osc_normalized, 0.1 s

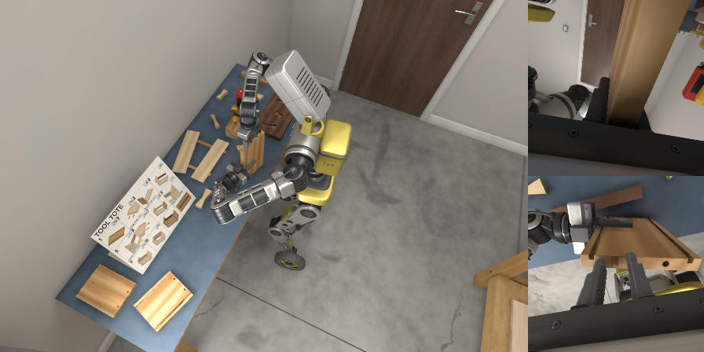R 295 43 279, 1 2 -100, -17 -99 -2, 26. L 287 23 117, -42 -91 1, 91 -42 1, 18. Base. Camera 12 904 1473, 12 -51 -85, -96 -27 3

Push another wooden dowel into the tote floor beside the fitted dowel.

[0.012, -0.069, 0.028, 0.000, 0.000, 0.000, 0.52, 0.000, 0.000, 0.000, 0.000, 0.000, 0.000, 1.00, 0.000, 0.000, 0.000]
